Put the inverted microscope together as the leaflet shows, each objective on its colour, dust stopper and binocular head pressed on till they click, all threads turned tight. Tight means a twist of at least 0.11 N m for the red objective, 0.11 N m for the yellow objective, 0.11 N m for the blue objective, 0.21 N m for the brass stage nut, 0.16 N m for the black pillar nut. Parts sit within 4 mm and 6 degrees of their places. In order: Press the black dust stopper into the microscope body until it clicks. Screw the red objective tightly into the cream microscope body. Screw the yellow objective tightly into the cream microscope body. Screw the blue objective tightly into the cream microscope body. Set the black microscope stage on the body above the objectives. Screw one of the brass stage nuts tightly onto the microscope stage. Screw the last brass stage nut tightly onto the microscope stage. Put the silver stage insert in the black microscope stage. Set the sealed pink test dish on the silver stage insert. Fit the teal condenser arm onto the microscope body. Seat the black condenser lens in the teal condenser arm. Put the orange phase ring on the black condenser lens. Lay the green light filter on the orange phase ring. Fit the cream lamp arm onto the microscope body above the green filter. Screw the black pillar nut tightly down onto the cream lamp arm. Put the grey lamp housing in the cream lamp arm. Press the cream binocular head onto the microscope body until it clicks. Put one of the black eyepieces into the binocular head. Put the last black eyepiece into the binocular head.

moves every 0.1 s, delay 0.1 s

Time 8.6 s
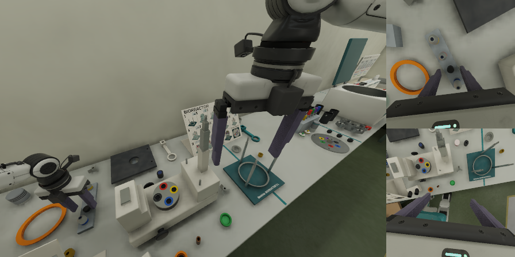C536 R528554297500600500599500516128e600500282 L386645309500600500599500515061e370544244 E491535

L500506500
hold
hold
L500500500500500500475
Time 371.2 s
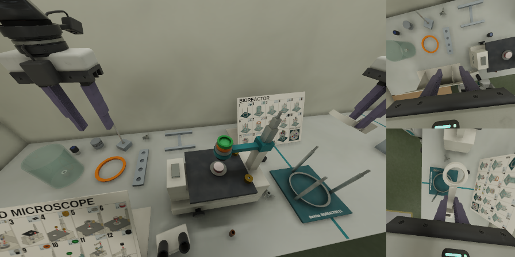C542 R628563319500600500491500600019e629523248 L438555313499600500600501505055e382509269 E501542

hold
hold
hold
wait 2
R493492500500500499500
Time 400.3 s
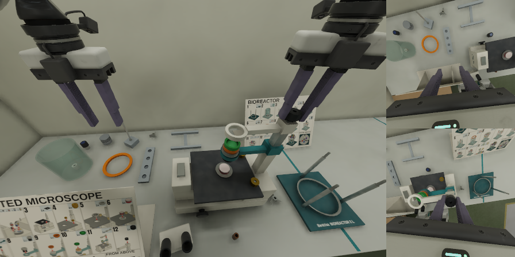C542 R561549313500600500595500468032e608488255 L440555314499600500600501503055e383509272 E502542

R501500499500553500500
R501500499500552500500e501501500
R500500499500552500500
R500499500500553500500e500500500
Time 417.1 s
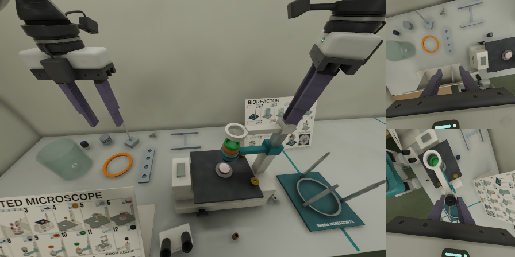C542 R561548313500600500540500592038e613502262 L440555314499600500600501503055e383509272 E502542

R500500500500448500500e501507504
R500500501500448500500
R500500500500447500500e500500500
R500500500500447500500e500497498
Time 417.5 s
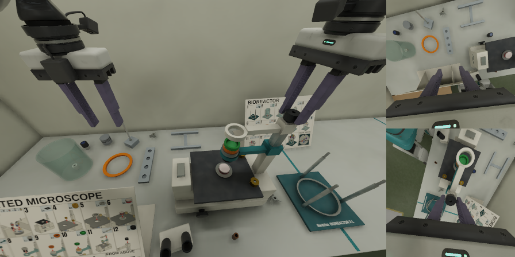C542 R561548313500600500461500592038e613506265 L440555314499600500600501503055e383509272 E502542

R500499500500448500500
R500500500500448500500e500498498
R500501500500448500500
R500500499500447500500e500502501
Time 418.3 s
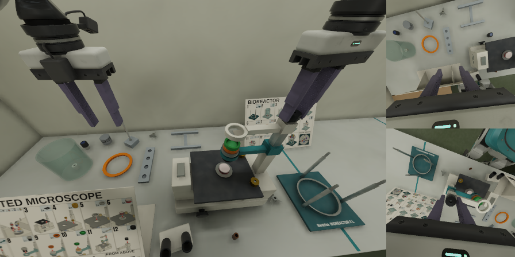C542 R561548313500600500404500471038e613507265 L440555314499600500600501503055e383509272 E502542

hold
R500501500500501500487
hold
R500500500
hold
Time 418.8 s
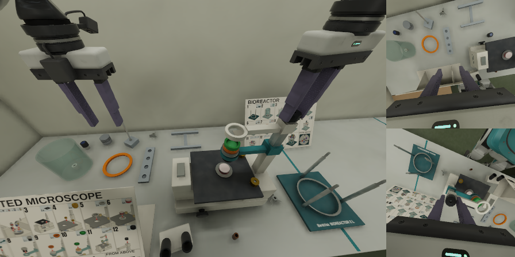C542 R561548313500600500405500469034e613507265 L440555314499600500600501503055e383509272 E502542

hold
hold
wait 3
R501500500500522500500
R501500500500545500500e500493496
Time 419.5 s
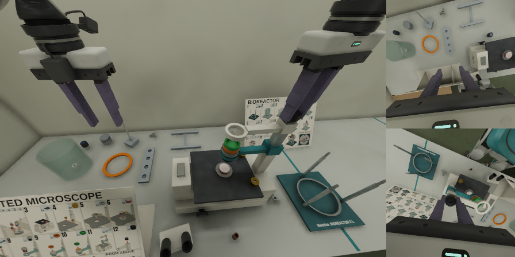C542 R561548313500600500401500483032e613507265 L440555314499600500600501503055e383509272 E502542

R501500500500552500500
R501499500500553500500e499491495
R501499500500553500500
R501499500500553500500
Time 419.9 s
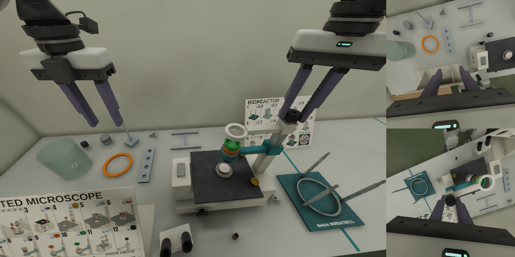C542 R561548313500600500419500559032e613503263 L440555314499600500600501503055e383509272 E502542

R501499500500553500500e499491494
R501499500500551500500
R501499500500539500500
R501499500500525500500
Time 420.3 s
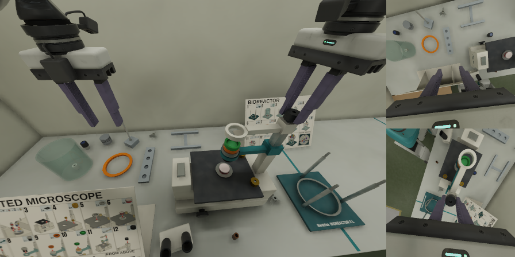C542 R561548313500600500473500596032e612501262 L440555314499600500600501503055e383509272 E502542

R501499500500519500500
R501499500500518500500e499495497
R501499500500518500500
R501499500500520500500
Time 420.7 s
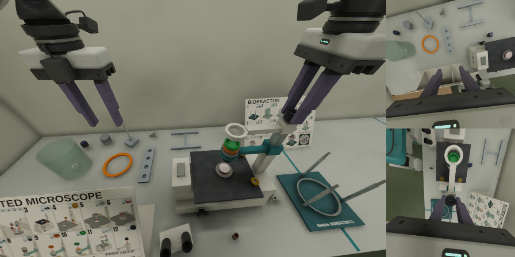C542 R561548313500600500506500600032e612499261 L440555314499600500600501503055e383509272 E502542

R501499500500532500500
R501499500500543500500e498491494
R501499500500537500500
R501499500500525500500
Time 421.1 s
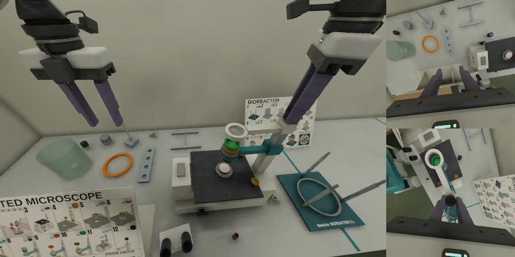C542 R561548313500600500551500586032e611497260 L440555314499600500600501503055e383509272 E502542

R501499500500519500500
R501499500500518500500
R501499500500518500500
R501499500500518500500
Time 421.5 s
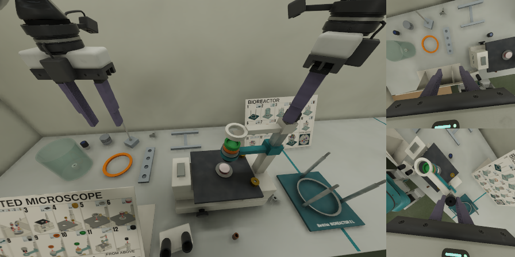C542 R561548313500600500574500567032e611496259 L440555314499600500600501503055e383509272 E502542

R501499500500517500500e498494496
R501499500500517500500
R501499500500518500500
R501499500500518500500
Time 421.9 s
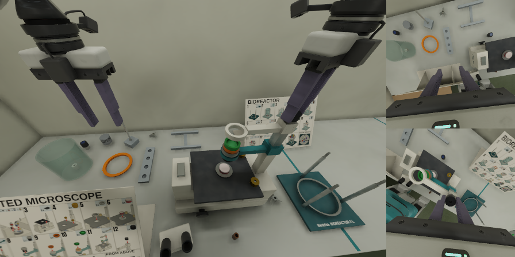C542 R561548313500600500589500545032e610494258 L440555314499600500600501503055e383509272 E502542

R501499500500518500500
R501499500500520500500
R501499500500533500500e497492495
R501499500500546500500
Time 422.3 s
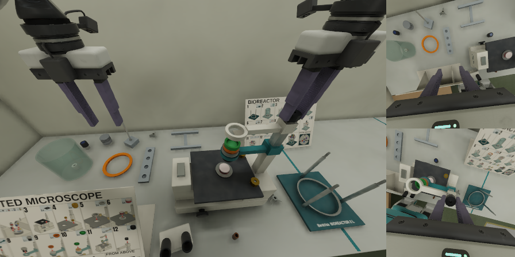C542 R561548313500600500600500506032e610492257 L440555314499600500600501503055e383509272 E502542

R501499500500551500500e495488493
R501499500500553500500
R501499500500553500500
R501499500500551500500e498497498
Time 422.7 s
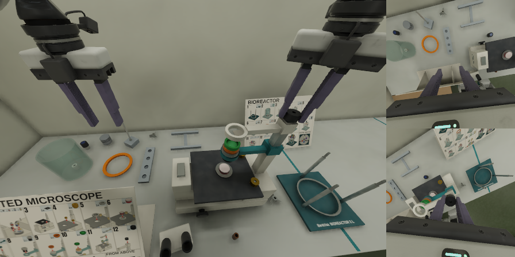C542 R561548313500600500581500441032e608489255 L440555314499600500600501503055e383509272 E502542

R501499500500538500500
R501499500500525500500e501502501
R501499500500519500500e502504503
R501499500500518500500
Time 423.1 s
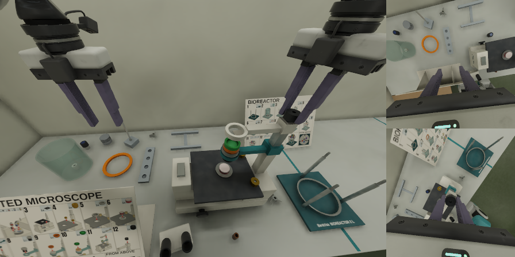C542 R561548313500600500541500409032e608488254 L440555314499600500600501503055e383509272 E502542

R501499500500518500500
R500500500500497500500
hold
hold
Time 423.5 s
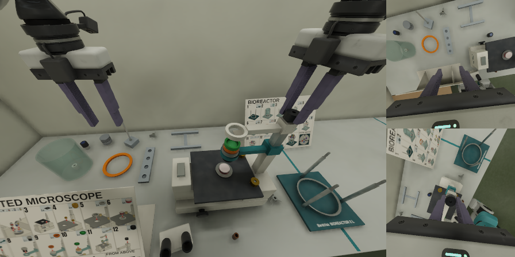C542 R561548313500600500533500406032e608489255 L440555314499600500600501503055e383509272 E502542

hold
hold
R500500500500515500500
R500500500500531500500e500499499
R500500500500538500500
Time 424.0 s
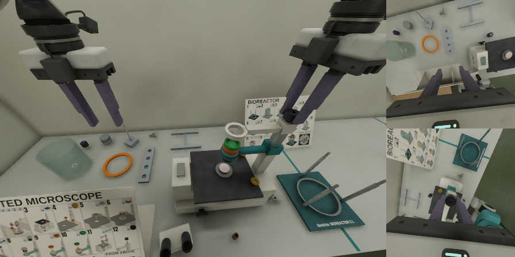C542 R561548313500600500518500402032e608489255 L440555314499600500600501503055e383509272 E502542

R500500500500537500500
R500500500500524500500
R500500500500509500500
hold
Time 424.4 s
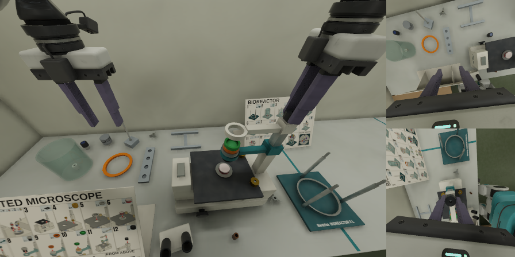C542 R561548313500600500478500402032e607487254 L440555314499600500600501503055e383509272 E502542

hold
R500500500500501500500
R500500500500501500510
hold
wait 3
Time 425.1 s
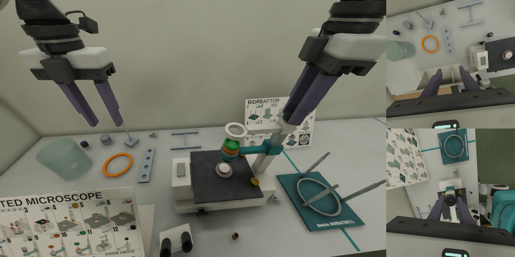C542 R561548313500600500477500403042e607487254 L440555314499600500600501503055e383509272 E502542

hold
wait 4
R500501500
R500502500
hold
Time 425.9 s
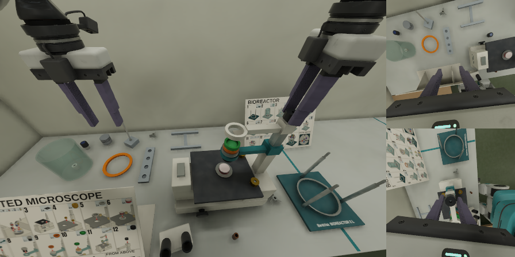C542 R561549313500600500477500403042e607487254 L440555314499600500600501503055e383509272 E502542

hold
hold
R500488500 L493506506502499500500
R502477500 L486513513503497501505
R507477500 L478520520505495502500
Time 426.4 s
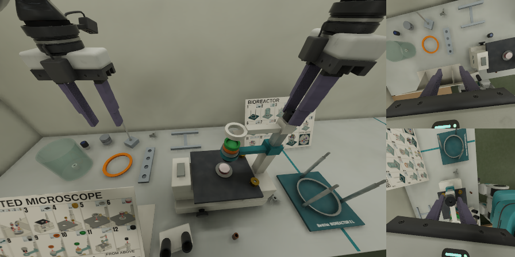C542 R561547313500600500477500403042e607487254 L439556316499600501600501504055e382510271 E502542

R516483501 L472526526507494502509
R531486503 L470528528507494502500
R543488504e512506490 L469528529508494502511
R550494505e514508489 L469528529508494503500
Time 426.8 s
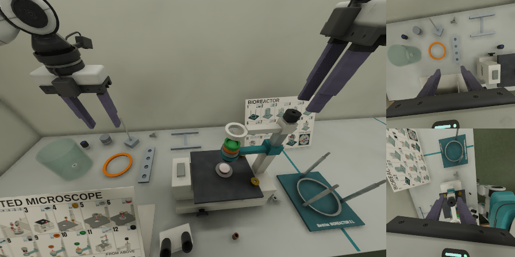C542 R569538313500600500477500403042e609487252 L427566326496599510599503512064e378516269 E502542

R551500505 L468528529508493503504
R550510505 L468529529508493502500
R547519504 L469529529508494502503
R539528504 L468528529508494503500e496508496
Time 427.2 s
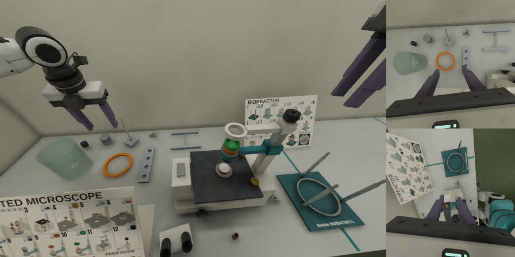C542 R591538315499600500477500403042e616493248 L413579339491597521597504523072e374523266 E502542

R531534504 L469528529508493502504
R522530502 L469527529509493502500
R514520501 L468528529509494503504
R507510500 L468528528508494502500
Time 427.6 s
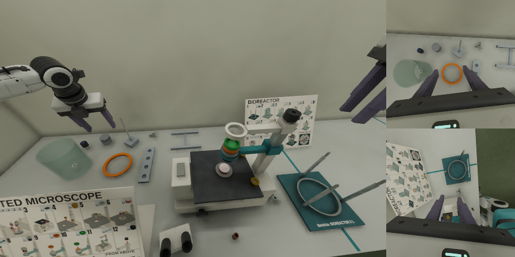C542 R605551317499600500477500403042e622501246 L399592352485594531594504533079e373527265 E502542

L469528528508493502504
L469527529508493502500
L469527529508494502503
L469527529509494502500
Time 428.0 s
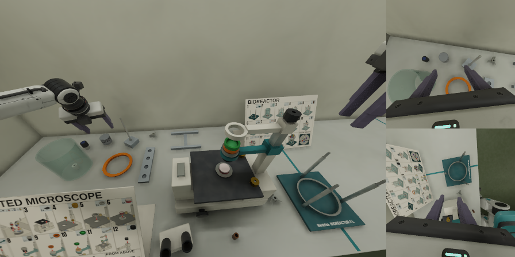C542 R607554317500600500477500403042e623503245 L385605365478589539590503542087e374532268 E502542

L470527529509493502500e511512515
L474527525507494502500
L480525520506496502500
L489522512
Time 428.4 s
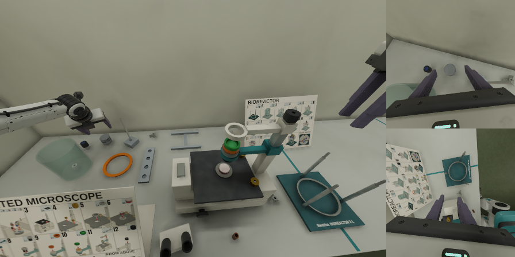C542 R607554317500600500477500403042e623503245 L370619377471583547586501552090e380540275 E502542

L497517505502499500503
R500500500 L500509502
hold
hold
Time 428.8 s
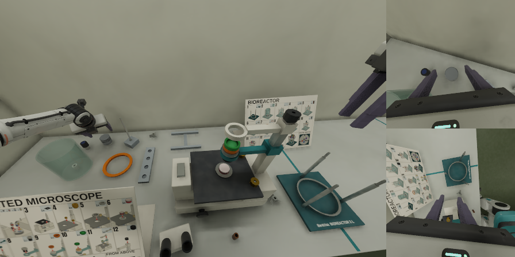C542 R607554317500600500477500403042e623503245 L368625380470582549585500553090e382543277 E502542

L501500500
hold
hold
L499508500
L499516501
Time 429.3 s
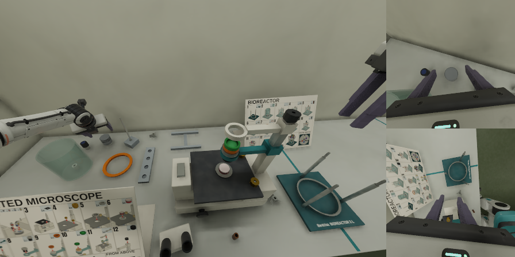C542 R607554317500600500477500403042e623503245 L368625380470582549585500553093e382543277 E502542

L499522501
L499523501500500500492
L500523500
L500520500500500501474
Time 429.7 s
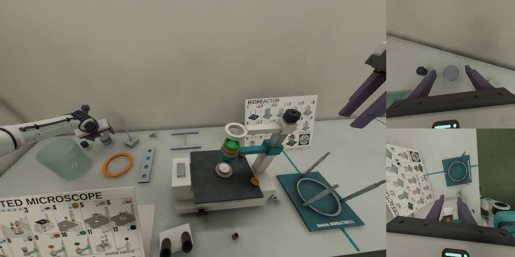C542 R607554317500600500477500403042e623503245 L368634380470582549585500553093e384548279 E502542

L500516500
L500512500e505504504
L500507500
hold
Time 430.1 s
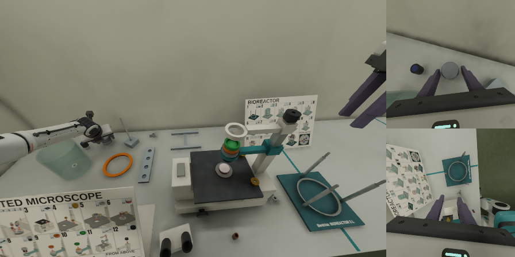C542 R607554317500600500477500403042e623503245 L368641380469582549585501553067e387551280 E502542

hold
L500500499500500500475
hold
hold
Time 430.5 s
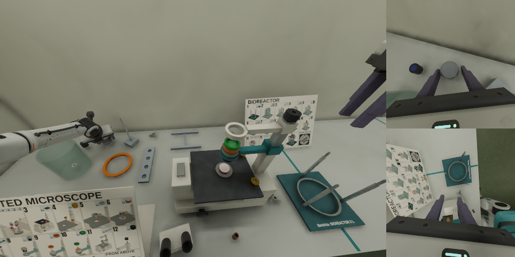C542 R607554317500600500477500403042e623502245 L368641380469582549585501553067e387551281 E502542

hold
hold
hold
hold
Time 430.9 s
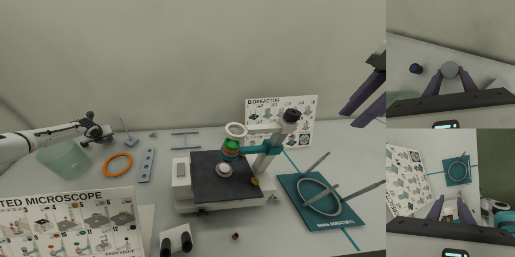C542 R607554317500600500477500403042e623502245 L368641380469582549585501553050e387551281 E502542

hold
L500492500
L501483500
L504475499500501499500
L509469497499503499500
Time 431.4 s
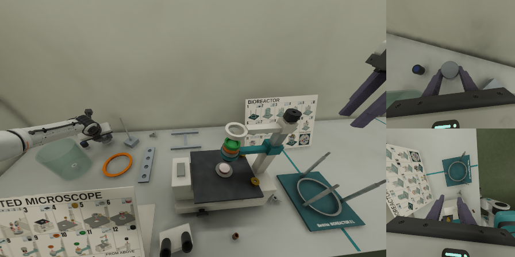C542 R607554317500600500477500403042e623502245 L368637380470582549585500552050e386549280 E502542

L514461494498506500500
L519455492498508500500e484476486
L520452492498508499500e486475486
L521452492498509499500e489479486
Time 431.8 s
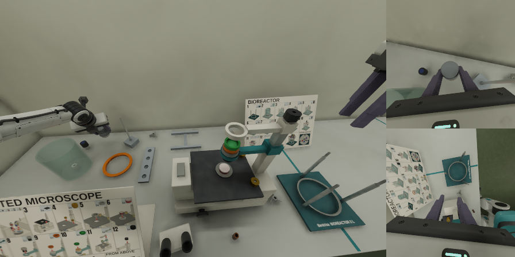C542 R607554317500600500477500403042e623502245 L375618377475583550590501544050e379540274 E502542

L521452491498509500500e490481486
L521452491498508500500e493484490
L521452492498508499500e495483491
L521452492498509499500
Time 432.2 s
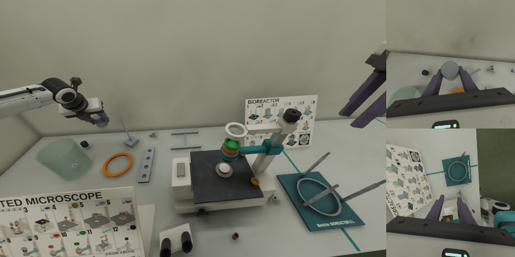C542 R607554317500600500477500403042e623503245 L384597373482584550595501532050e374532268 E502542

L521452491498509499500
L521452491498509499500
L521452492498509500500
L521452492498508500500
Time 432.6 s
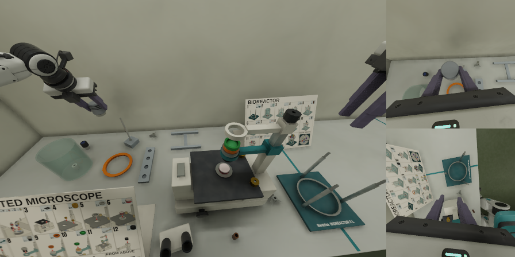C542 R607554317500600500477500403042e623503245 L394573369490586550599501517050e374524266 E502542

L523453491498508500500e506482503
L525455490498509499500e507481503
L529458488498509499500e507483503
L533462486499510499500e507485503
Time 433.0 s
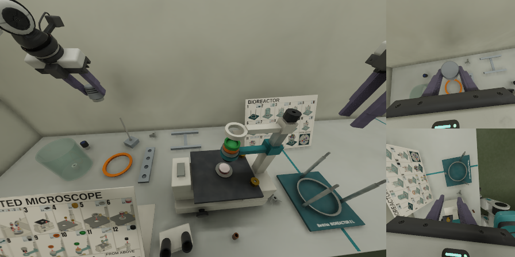C542 R607554317500600500477500403042e623502245 L404555365497587548600501505050e376518266 E502542

L538469484499510500500e506488502
L542475482500510500500e506489503
L546482480500510499500e506490503
L548488479500509499500e506492503
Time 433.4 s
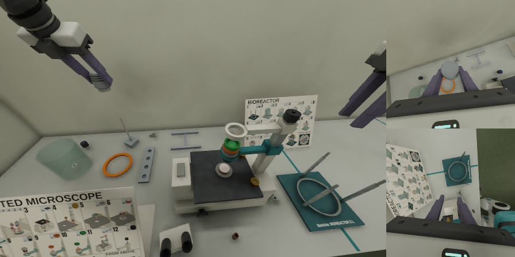C542 R607554317500600500477500403042e623503245 L422542357504588548599501490050e378512268 E502542

L548494479501509499500e506494504
L549498479501509499500e507494505
L549500479501509499500e508494506
L550499479501509498500e510493508
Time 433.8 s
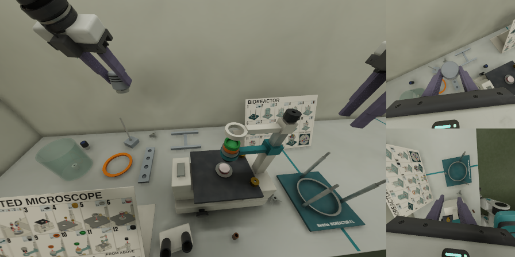C542 R607554317500600500477500403042e623502245 L443540348512587548597500476050e381509270 E502542

L550499479501509498500e512492509
L549500479501509499500e515492511
L549500479501508499500e517492512
L549500479501508499500e520490512
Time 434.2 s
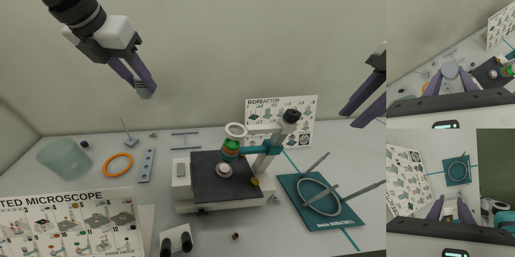C542 R607554317500600500477500403042e623502245 L468540337520586547593499462050e389504275 E502542

L550499478502509499500e522489512
L549499478502509499500e523489512
L549499479501509499500e526490512
L549499479501509499500e528490512
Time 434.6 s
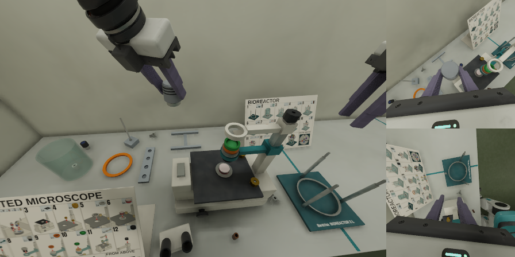C542 R607554317500600500477500403042e623502245 L491540327527584546587499450050e400499281 E502542

L549499479501509499500e530490511
L549499478501509499500e532490510
L549500478501509499500e533492509
L548500479502508498500e534493507
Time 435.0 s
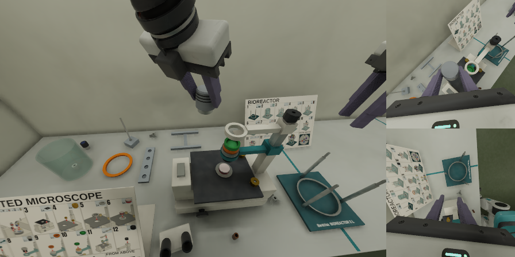C542 R607554317500600500477500403042e623503245 L510540319533584544580500440050e411496284 E502542

L541501482502507498500e529495505
L532504485501506499500e523497504
L519510491
L508514497500502499500
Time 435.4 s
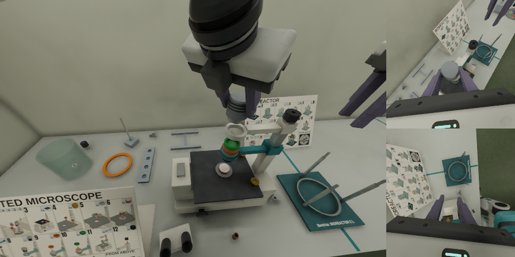C542 R607554317500600500477500403042e623503245 L526541311538582542574500433050e425493287 E502542

L502509499
L499503500500500500500
hold
hold
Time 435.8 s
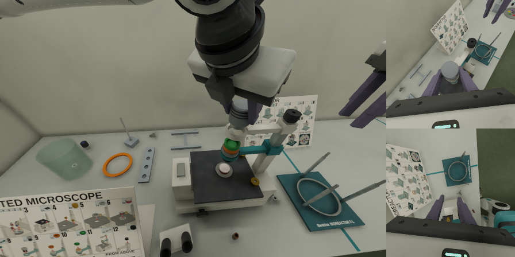C542 R607554317500600500477500403042e623503245 L528545311539582542573500432050e426494288 E502542

L500499500
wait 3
L500501500
L500503500
L500505500
